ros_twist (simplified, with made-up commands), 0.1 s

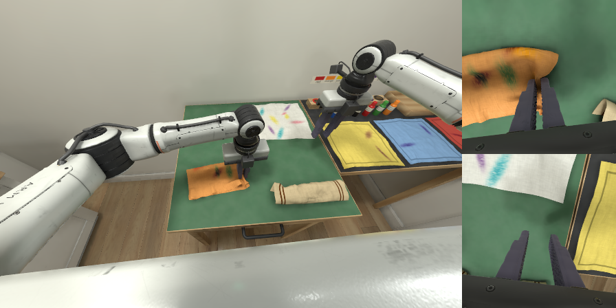R 503 -377 902, 1 0 -100, -2 -100 0, 34. L 405 -76 819, 0 -1 -100, 5 -100 1, 9. Base. Head -6 54. Camera 143 -7 1322, 58 -6 -81, -10 -100 0

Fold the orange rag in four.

right_twist: {linear: {x: 0.000, y: 0.000, z: 0.000}, angular: {x: 0.00, y: 0.00, z: 0.00}}
right_gripper: {position: 0.034}
left_twist: {linear: {x: 0.000, y: 0.006, z: 0.041}, angular: {x: -0.05, y: 0.00, z: 0.00}}
left_gripper: {position: 0.006}
cmd_vel: {linear: {x: 0.000, y: 0.000}, angular: {z: 0.00}}
head: {pan: 0.00, tilt: 0.00}
